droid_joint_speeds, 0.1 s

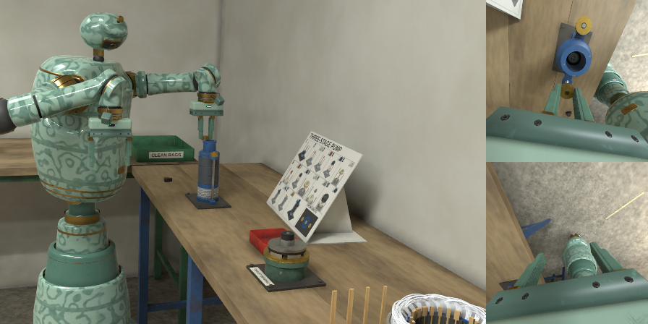R joints 138 101 -115 131 146 -136 143, 293 -431 1067, 0 -1 -100, -86 -50 0, 86. L joints 102 24 -84 103 -125 120 161, 439 67 1079, 0 0 -100, -85 -53 0, 24. Torso joints 342. Base. Camera 926 -1899 1412, -17 96 -20, 98 18 5

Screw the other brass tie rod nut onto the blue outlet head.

[0.00, 0.00, 0.00, 0.00, 0.00, 0.00, 0.01, 0.22, -0.15, 0.05, -0.01, 0.09, -0.08, -0.12, 0.09, 1.00, 0.000, 0.000, 0.000, 0.00]
